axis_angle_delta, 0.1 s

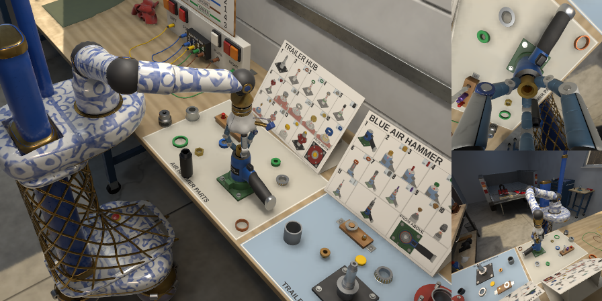R 344 -413 159, 2 -1 -100, -100 -6 -2, 27, tips 0 -20 146, 20 12 146, -19 11 146. Base. Camera -378 -1334 1231, 43 60 -68, 81 -58 0

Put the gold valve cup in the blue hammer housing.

position: 0.0 0.0 -0.5; rotation: -0.95 -0.29 -0.12 0.1; gripper: 1.3; thumb: 0.0 1.6 -0.7; index: -1.9 -1.2 -1.0; middle: 1.8 -1.1 -1.0
base: 0.0 0.0 0.0
